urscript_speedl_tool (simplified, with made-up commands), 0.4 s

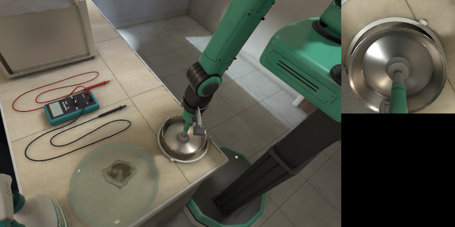R 112 572 348, -1 100 0, -99 -1 -12, 0. Camera 582, 10 78 62, 99 -12 0

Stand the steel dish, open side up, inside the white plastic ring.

speedl(in_tool([0.000, 0.001, 0.005, 0.00, 0.00, 0.00]), a=5)
rq_move(0)
